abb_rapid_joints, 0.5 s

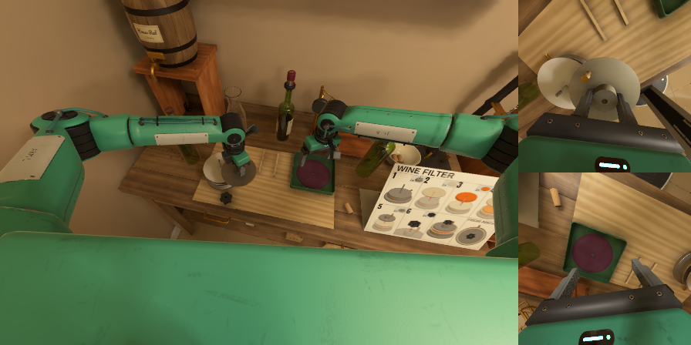R joints 77 39 -100 99 -103 74 41, 570 -182 194, 0 0 -100, -36 93 0, 100. L joints 71 32 -96 102 70 -78 19, 529 104 171, 0 0 -100, -80 -59 0, 44. Torso joints 904. Base. Head 3 58. Camera 126 4 800, 52 3 -85, 5 -100 0
T_ROB_R: MoveAbsJ [77.2,39.3,-99.6,99.1,-103.3,74.3,41.4], vmax, fine, tool0;
T_ROB_R: g_MoveTo 99.8;
T_ROB_L: MoveAbsJ [70.5,31.7,-95.8,101.6,70.1,-77.9,19.3], vmax, fine, tool0;
T_ROB_L: g_MoveTo 43.6;
Set_torso [903.8];
Set_base [0.0,0.0,0.0];
Set_head [3.1,58.1];

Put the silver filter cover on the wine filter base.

T_ROB_R: MoveAbsJ [77.8,39.2,-100.6,99.1,-103.0,73.7,41.5], vmax, fine, tool0;
T_ROB_L: MoveAbsJ [71.2,38.4,-95.0,93.7,73.5,-74.5,4.7], vmax, fine, tool0;
T_ROB_L: g_MoveTo 33.6;
Set_torso [904.8];
